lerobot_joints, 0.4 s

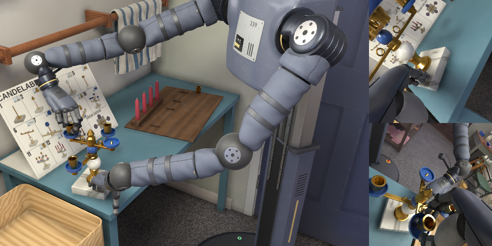R joints 64 19 -43 30 79 -102 -116, 605 -235 224, 1 0 -100, -50 87 0, 33, tips 15 23 124, 24 71 125, 6 70 125, -10 40 66, -21 39 59. L joints 33 0 -42 46 68 -48 -79, 533 -65 36, 11 -15 -98, -10 98 -16, 96, tips 15 12 123, 21 -106 124, 4 -107 125, -13 -107 122, -28 -104 102. Torso joints 848. Base. Camera 735 935 882, -36 -79 -49, -91 40 3
{"right_j1.pos": 63.7, "right_j2.pos": 18.6, "right_j3.pos": -43.3, "right_j4.pos": 29.9, "right_j5.pos": 79.1, "right_j6.pos": -101.6, "right_j7.pos": -115.6, "right_grip.pos": 34, "right_thumb_x.pos": 14.7, "right_thumb_y.pos": 22.9, "right_thumb_z.pos": 124.2, "right_index_x.pos": 23.7, "right_index_y.pos": 70.6, "right_index_z.pos": 125.5, "right_middle_x.pos": 6.4, "right_middle_y.pos": 70.3, "right_middle_z.pos": 125.2, "right_ring_x.pos": -10.3, "right_ring_y.pos": 40.3, "right_ring_z.pos": 65.7, "right_little_x.pos": -21.4, "right_little_y.pos": 39.0, "right_little_z.pos": 59.2, "left_j1.pos": 32.8, "left_j2.pos": -0.3, "left_j3.pos": -42.0, "left_j4.pos": 46.5, "left_j5.pos": 67.7, "left_j6.pos": -48.4, "left_j7.pos": -78.8, "left_grip.pos": 100, "left_thumb_x.pos": 15.0, "left_thumb_y.pos": 12.1, "left_thumb_z.pos": 123.0, "left_index_x.pos": 20.9, "left_index_y.pos": -106.1, "left_index_z.pos": 124.1, "left_middle_x.pos": 4.0, "left_middle_y.pos": -106.5, "left_middle_z.pos": 125.1, "left_ring_x.pos": -12.6, "left_ring_y.pos": -106.9, "left_ring_z.pos": 121.5, "left_little_x.pos": -28.2, "left_little_y.pos": -104.4, "left_little_z.pos": 102.2, "t1.pos": 847.7, "forward.pos": 0.0, "left.pos": 0.0, "turn_left.pos": 0.0}

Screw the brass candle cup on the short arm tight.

{"right_j1.pos": 63.3, "right_j2.pos": 19.0, "right_j3.pos": -43.1, "right_j4.pos": 30.9, "right_j5.pos": 79.2, "right_j6.pos": -101.7, "right_j7.pos": -115.0, "right_grip.pos": 34, "right_thumb_x.pos": 14.8, "right_thumb_y.pos": 22.8, "right_thumb_z.pos": 124.2, "right_index_x.pos": 23.7, "right_index_y.pos": 70.6, "right_index_z.pos": 125.4, "right_middle_x.pos": 6.5, "right_middle_y.pos": 70.6, "right_middle_z.pos": 125.7, "right_ring_x.pos": -10.4, "right_ring_y.pos": 40.3, "right_ring_z.pos": 65.1, "right_little_x.pos": -21.1, "right_little_y.pos": 39.1, "right_little_z.pos": 59.3, "left_j1.pos": 32.8, "left_j2.pos": -0.3, "left_j3.pos": -42.0, "left_j4.pos": 46.5, "left_j5.pos": 67.7, "left_j6.pos": -48.4, "left_j7.pos": -78.9, "left_grip.pos": 100, "left_thumb_x.pos": 15.0, "left_thumb_y.pos": 12.0, "left_thumb_z.pos": 123.1, "left_index_x.pos": 20.8, "left_index_y.pos": -105.1, "left_index_z.pos": 123.9, "left_middle_x.pos": 4.1, "left_middle_y.pos": -106.6, "left_middle_z.pos": 125.1, "left_ring_x.pos": -12.6, "left_ring_y.pos": -106.9, "left_ring_z.pos": 121.5, "left_little_x.pos": -28.2, "left_little_y.pos": -104.4, "left_little_z.pos": 102.2, "t1.pos": 847.7, "forward.pos": 0.0, "left.pos": -0.1, "turn_left.pos": 0.0}
